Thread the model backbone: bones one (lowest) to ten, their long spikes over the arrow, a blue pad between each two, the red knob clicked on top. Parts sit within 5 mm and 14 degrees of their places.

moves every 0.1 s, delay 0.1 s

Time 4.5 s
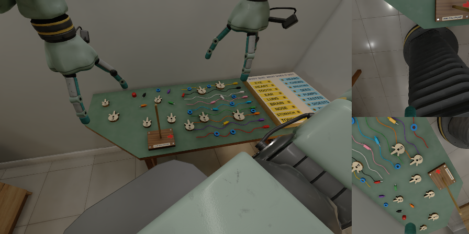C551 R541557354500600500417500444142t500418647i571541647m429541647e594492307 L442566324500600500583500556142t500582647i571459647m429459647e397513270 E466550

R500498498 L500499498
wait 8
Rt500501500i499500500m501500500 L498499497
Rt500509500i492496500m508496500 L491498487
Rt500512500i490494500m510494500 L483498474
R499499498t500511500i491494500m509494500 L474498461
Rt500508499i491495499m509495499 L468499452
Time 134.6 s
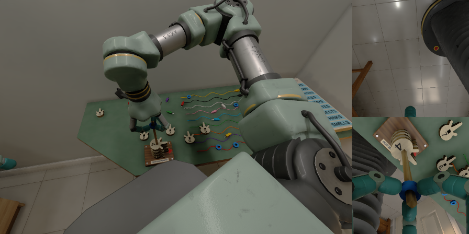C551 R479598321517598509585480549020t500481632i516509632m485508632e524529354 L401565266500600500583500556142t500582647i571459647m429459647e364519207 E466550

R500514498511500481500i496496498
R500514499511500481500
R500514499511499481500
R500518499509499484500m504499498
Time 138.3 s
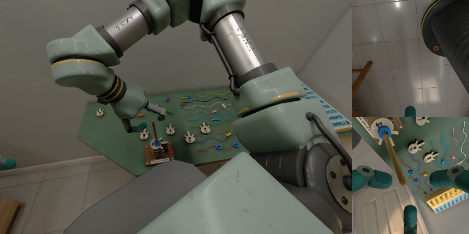C551 R480582324538590522561458568058t500464639i533519641m467519640e519509345 L401565266500600500583500556142t500582647i571459647m429459647e365519207 E466550

R544484536491486504500t500494504
R548501537491486504500t500499501
R549516535492486504500
R547525532492486504500
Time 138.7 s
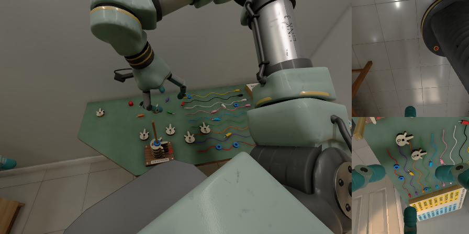C551 R494577337529594517549470582066t500459644i535521643m465520642e546510347 L401565266500600500583500556142t500582647i571459647m429459647e364519207 E466550

R545533528493485504500t500500499
R543538524493485504500
R541542520493485505500
R539544517493485505500
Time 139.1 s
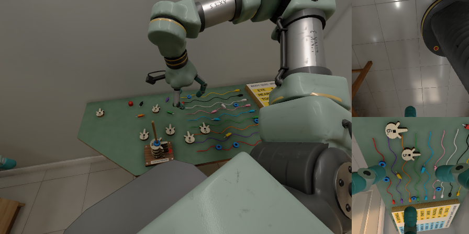C551 R510590347521597512534481592065t500459643i535521643m465520642e569522347 L401565266500600500583500556142t500582647i571459647m429459647e364519207 E466550

R537548513494485506500
R535550510494485506500
R532552505495485506500e539543487
R529553501495485506500e534542486
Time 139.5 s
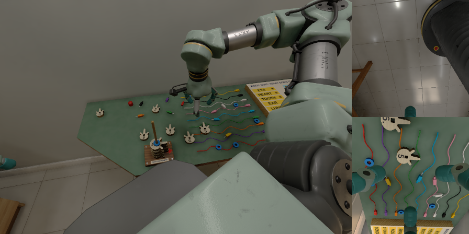C551 R523608352512599506517492598065t500459643i535521643m465520642e586536343 L401565266500600500583500556142t500582647i571459647m429459647e364519207 E466550

R526555496495485506500e530539485
R523555492495485506500e526534485
R518549489496486506500e520528487
R513539488497489505500
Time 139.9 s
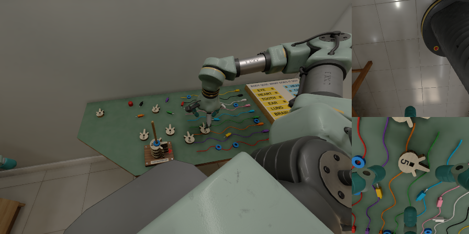C551 R532629350504600501498499600065t500459643i535521643m465520642e596550337 L401565266500600500583500556142t500582647i571459647m429459647e364519207 E466550

R507523491499493504500
R503510495
hold
hold
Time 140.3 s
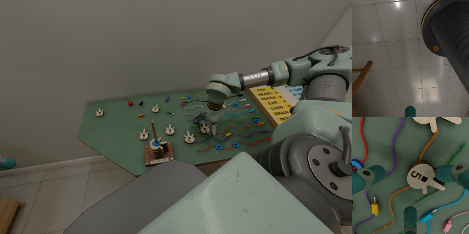C551 R534637348500600499490501600065t500459643i535521643m465520642e598552336 L401565266500600500583500556142t500582647i571459647m429459647e364519207 E466550

hold
hold
R499498499
hold
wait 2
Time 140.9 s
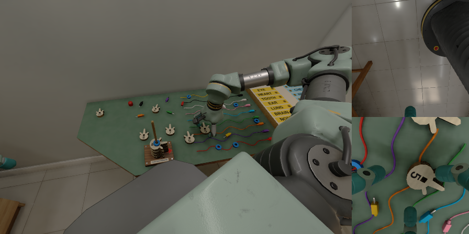C551 R534637348500600500490500600065t500459643i535521643m465520642e598552336 L401565266500600500583500556142t500582647i571459647m429459647e364519207 E466550

R499509498
R498519497
R499525497
R499522499
R500515499
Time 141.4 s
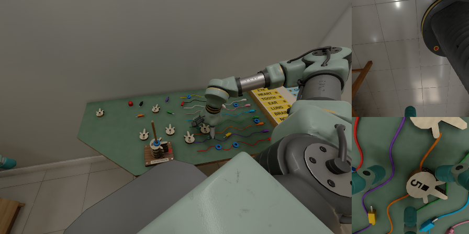C551 R533644347500600499490501600065t500459643i535521643m465520642e595554338 L401565266500600500583500556142t500582647i571459647m429459647e364519207 E466550

R500509499t500502498i496498495m504498495
R500505498t500508494i490494490m510494490e498505501
R500504499t500511491i496497497m504498497e498506501
R501503499t500506497i498499501m502499501
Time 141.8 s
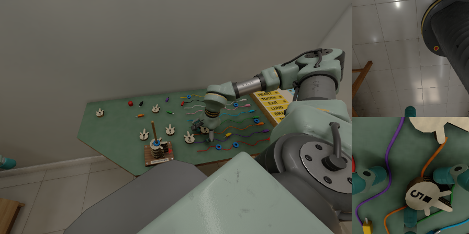C551 R533648347500600499490501600053t500465639i530517636m470516636e595556339 L401565266500600500583500556142t500582647i571459647m429459647e364519207 E466550

R500502499t500500501i498500503m502500503
R500500499t500498502i496499500m504498500
hold
Rt500501499i496498498m504498498
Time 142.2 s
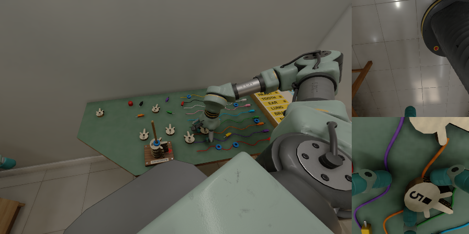C551 R533648347500600500490500600051t500467638i530517639m470516639e595556339 L401565266500600500583500556142t500582647i571459647m429459647e364519207 E466550

hold
Ri497499499
Rm503500499
hold
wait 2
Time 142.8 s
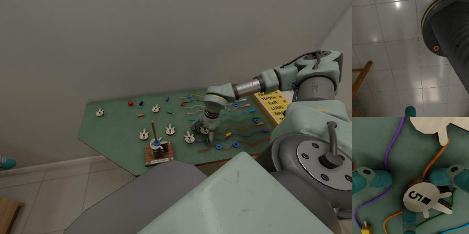C551 R533648347500600500490500600049t500468637i529515638m470515638e595556338 L401565266500600500583500556142t500582647i571459647m429459647e364519207 E466550

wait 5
R499485500500503500500
R497469500500507500500
R494454501501513500500
R491447500500518499500
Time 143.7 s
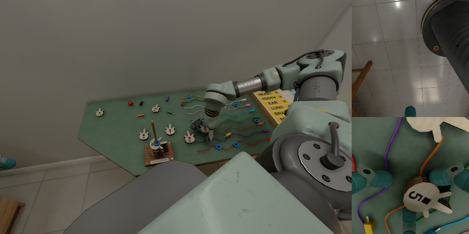C551 R532642347500600500496500600049t500468637i529515638m470515638e597554337 L401565266500600500583500556142t500582647i571459647m429459647e364518207 E466550

R486444501500522499500
R483444501500523500500
R480445500500523500500
R478446499500523500500e482480512
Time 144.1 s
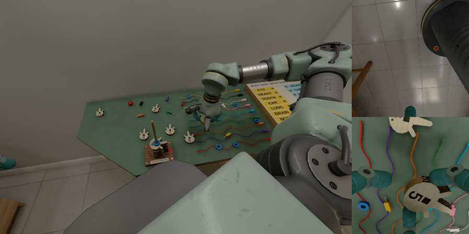C551 R528623348500600500522500597049t500468637i530515638m471515638e595549338 L401565266500600500583500556142t500582647i571459647m429459647e364519207 E466550

R474447497499523500500e476477515
R472449495499523500500e472476516
R469451493500523500500e469474516
R467453490500523499500e466476517
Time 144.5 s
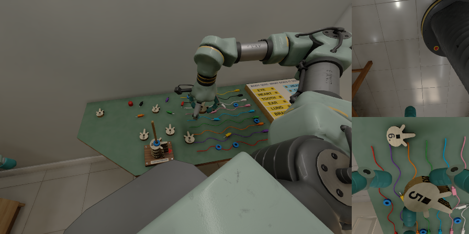C551 R518604347500600499549500587049t500468637i530515638m471515638e587541343 L401565266500600500583500556142t500582647i571459647m429459647e364519207 E466550

R465455487500523500500e461476516
R462459483499523500500e459475515
R460464479500523500500e456476514
R459468474500523500500
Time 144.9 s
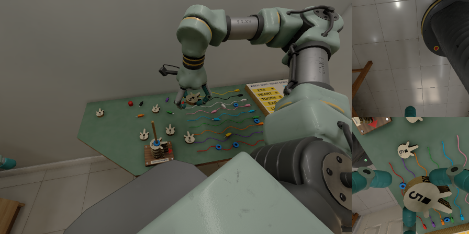C551 R505588343500600500572500569049t500468637i530515638m471515638e573531349 L401565266500600500583500556142t500582647i571459647m429459647e364519207 E466550

R458474469500523500500
R458480466499523500500
R459488462499523500500
R461493461499523500500
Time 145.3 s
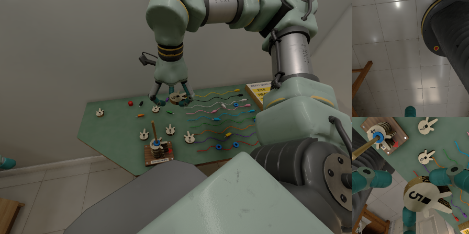C551 R490579332501600499589500546049t500468637i530515638m471515638e554526353 L401565266500600500583500556142t500582647i571459647m429459647e364518207 E466550

R466498463500520500500
R473501468500517500500
R484502479500511501500
hold
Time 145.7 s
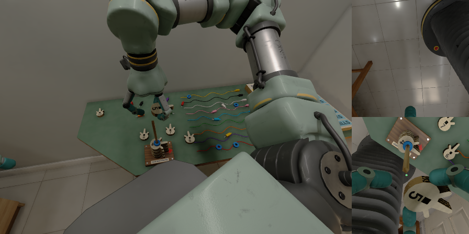C551 R478579320501600500597499523049t500468637i530515638m471515638e538525354 L401565266500600500583500556142t500582647i571459647m429459647e364518207 E466550

hold
hold
hold
hold
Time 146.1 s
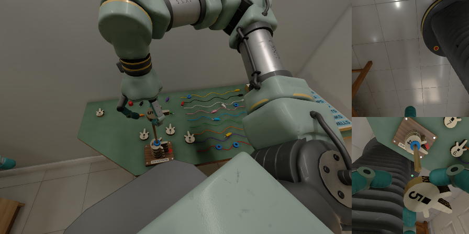C551 R477579319500600499598500520049t500468637i530515638m471515638e537525354 L401565266500600500583500556142t500582647i571459647m429459647e364518207 E466550

hold
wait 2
R502499500
hold
hold
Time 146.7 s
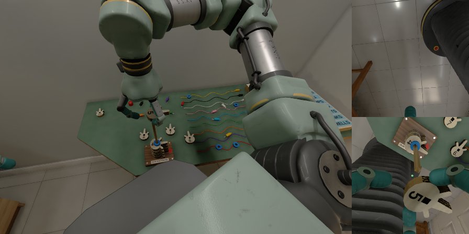C551 R477579319500600499598500520049t500468637i530515638m471515638e538525354 L401565266500600500583500556142t500582647i571459647m429459647e364518207 E466550

R501499499
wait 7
R494503502501500499500
R487506504501499498500
R487509504
